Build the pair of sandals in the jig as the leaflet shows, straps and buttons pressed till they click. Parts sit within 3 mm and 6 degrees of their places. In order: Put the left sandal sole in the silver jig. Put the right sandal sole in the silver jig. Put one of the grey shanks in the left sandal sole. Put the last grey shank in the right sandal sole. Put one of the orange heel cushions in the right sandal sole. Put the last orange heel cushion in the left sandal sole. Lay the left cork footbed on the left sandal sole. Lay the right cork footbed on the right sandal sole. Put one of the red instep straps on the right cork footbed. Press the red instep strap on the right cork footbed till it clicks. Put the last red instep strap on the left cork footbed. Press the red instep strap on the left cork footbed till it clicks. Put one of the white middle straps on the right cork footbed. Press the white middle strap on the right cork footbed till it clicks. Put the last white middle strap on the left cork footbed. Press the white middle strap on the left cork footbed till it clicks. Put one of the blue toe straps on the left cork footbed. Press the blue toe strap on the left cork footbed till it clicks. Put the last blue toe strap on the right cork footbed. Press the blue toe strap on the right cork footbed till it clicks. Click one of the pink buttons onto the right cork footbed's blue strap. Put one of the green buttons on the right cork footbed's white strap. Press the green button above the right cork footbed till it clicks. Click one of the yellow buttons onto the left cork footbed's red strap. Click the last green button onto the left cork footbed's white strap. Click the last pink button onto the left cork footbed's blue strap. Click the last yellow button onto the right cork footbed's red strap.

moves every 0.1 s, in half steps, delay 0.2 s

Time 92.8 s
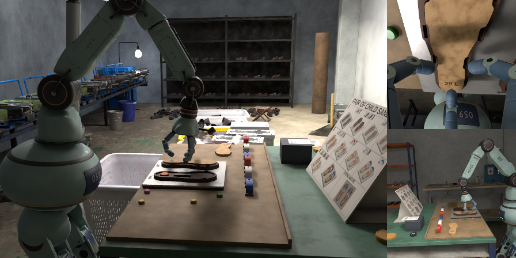C512 R487596580481598502445491417051t500466635i530517635m471516634e447464578

R552500585508486493500
R562500601510484489500
R564500607512482488500
R564500607512482488500
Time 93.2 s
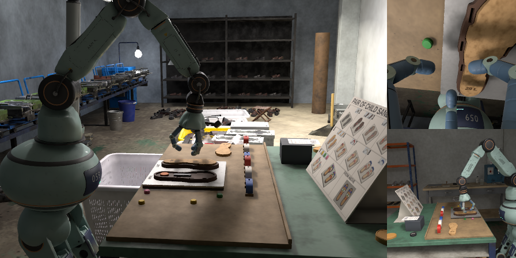C512 R495594593485599505451497413051t500466635i530517635m471516634e448465583

R564500605511484487500
R566500606511484486500
R564500607511484486500
R564500607511482486500
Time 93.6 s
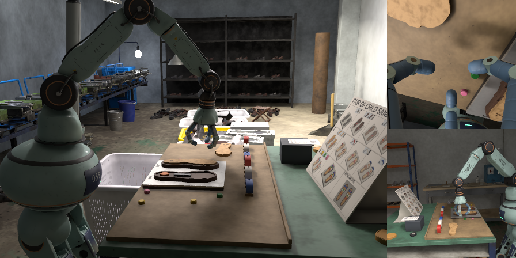C512 R509594616493599510464507407051t500466635i530517635m471516634e453471593

R561500599511484487500
R555502587510486489500
R540510564507490490500
R525520539504494493500
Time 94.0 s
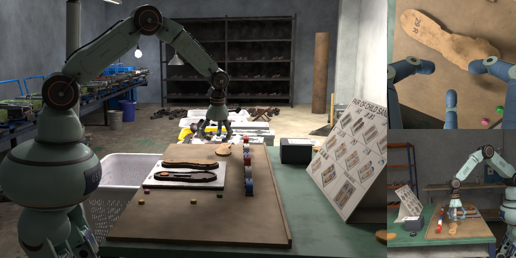C512 R523594639500599517477517404051t500466635i530517635m471516634e458480602

R512526517
R505528504
R500518500503500499500
R500506500
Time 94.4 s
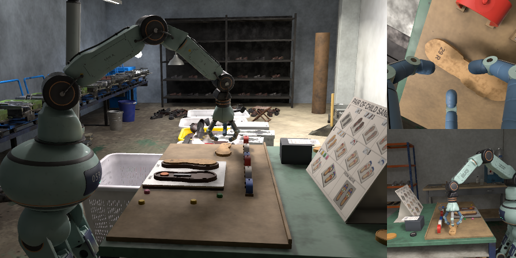C512 R530598648503598520483520404051t500466635i530517635m471516634e462487607

hold
hold
R503512499
R503522499
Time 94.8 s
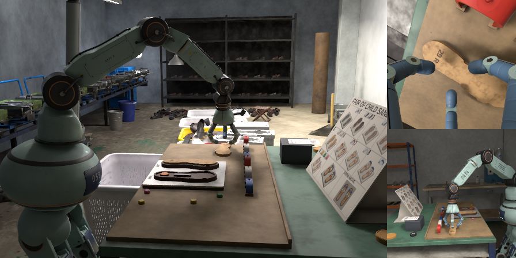C512 R530600649504598521483521404051t500466635i530517635m471516634e462488607

R502528501
R500524500
R500514500
hold
